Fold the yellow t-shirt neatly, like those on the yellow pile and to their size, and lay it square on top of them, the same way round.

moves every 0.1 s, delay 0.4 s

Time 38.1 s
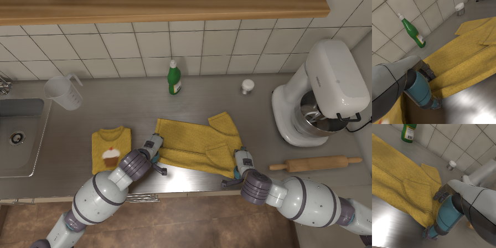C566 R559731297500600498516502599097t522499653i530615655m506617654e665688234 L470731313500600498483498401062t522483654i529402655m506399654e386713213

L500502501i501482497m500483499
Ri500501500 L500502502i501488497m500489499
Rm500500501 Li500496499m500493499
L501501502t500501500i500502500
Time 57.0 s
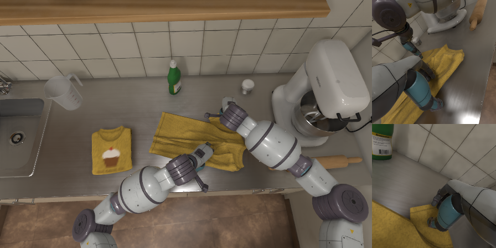C566 R549731361500600500525500597036t522530653i529586654m505587654e629684256 L520729303500600500443500418070t521487653i530397655m506397655e413727237

R500505499t500499500
Ri500501500m500499500
Rt500498501
R500504500t500498501
Rt500498501
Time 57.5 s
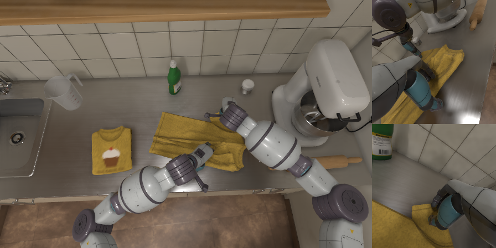C566 R549731361500600500526500597027t522536652i529583654m506584654e629684256 L520729303500600500443500418070t521487653i530397655m506397655e413727237

Rt500499500i500500501
Rt501509498i500494499m500497499
R500505500t502519495i500488497m500493498
Rt503527491i500483495m501490497
Ri500487496
Rt501513495i500490497m500494499
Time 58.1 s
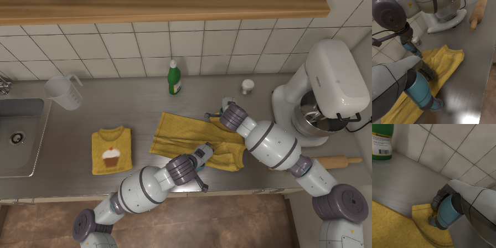C566 R549731361500600500525500597028t522535653i529583654m506583654e629684256 L520729303500600500443500418070t521487653i530397655m506397655e413727237

hold
R500503500t501513495i500489497m500496500
R500504500t501515495i500487497m500496500
Ri500487496
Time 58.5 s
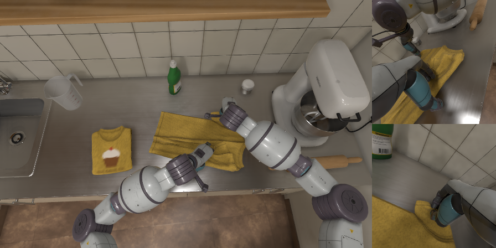C566 R549732361500600500526500597001t523552648i529572651m506574651e629684256 L520729303500600500443500418070t521487653i530397655m506397655e413727237

Rt502517494i500486496m500496499
Rt502518493i499485495m500496499
Ri499484495
Rt502519492m500496499
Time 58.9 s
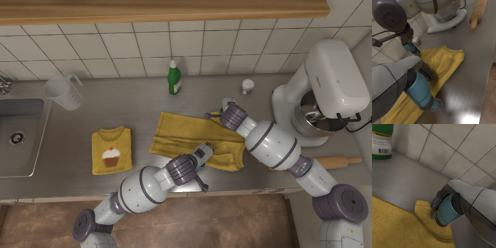C566 R549732361500600500526500597000t523552649i530571652m506569651e629684256 L520729303500600500443500418070t521487653i530397655m506397655e413727237

Rt502520492i500483494
R500505500
Rt502521491m501496499
Ri499482493
Rt502521491
Rt502522491
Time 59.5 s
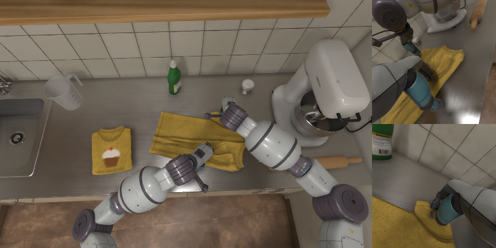C566 R549731361500600500526500597000t523552650i530571654m506566651e629684256 L520729303500600500443500418070t521487653i530397655m506397655e413727237

Rm500496498
hold
Ri500481493
L500501501
Rt503523490m500495498 L500502501
hold
L501502501
Ri500481492
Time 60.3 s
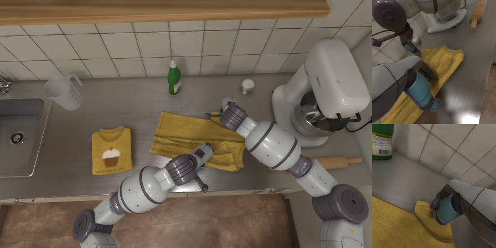C566 R549731361499600500525500597000t522552651i529570654m506565652e629684256 L520729303500600500443500418070t521487653i530397655m506397655e413727237

L500502501
hold
hold
L500502501
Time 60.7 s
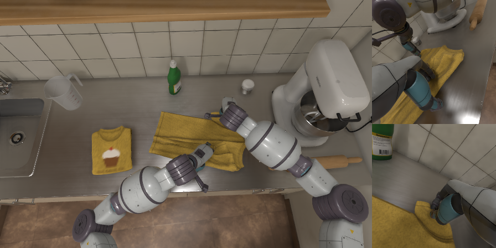C566 R549731361499600500525500597000t522552651i529570654m506565652e629684256 L521730303500600500443500418070t521487653i530397655m506397655e414727237

hold
hold
hold
L500502500
hold
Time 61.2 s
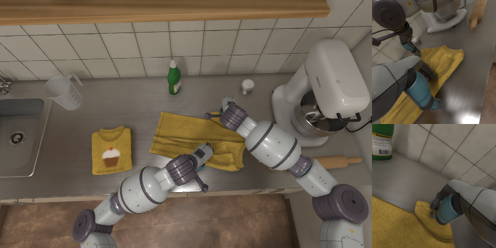C566 R549731361499600500525500597000t522552651i529570654m506565652e629684256 L520730303500600500443500418070t521487653i530397655m506397655e413728237

L500502501
hold
hold
hold
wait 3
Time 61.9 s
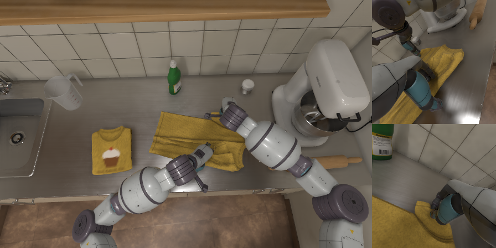C566 R549731361500600500525500597000t522552651i529570654m506565652e629684256 L520731303500600500443500418071t521488653i530396655m506397655e413728236

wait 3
R500505500 Li500499500
R500504500
R500503500 L500502501m499499499
R501501501
R501500501
R501500502
R501499503 L500501499
R501499504 L499502498m500500501
R501499505 L499502497
R502500506 L499501497m501501501
R502500505 L499501497i501501500
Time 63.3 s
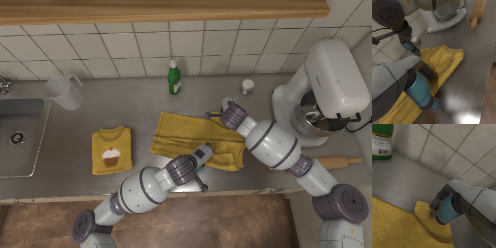C566 R549731362500600499525501597000t522552651i529570654m506565652e629683257 L520731303500600500443500418071t521488653i530396655m505396654e413728236

R502500505 L499502497
R502500505 L499502497i500502500
R502500504 L499501497
R501500504 L499501497m500501500
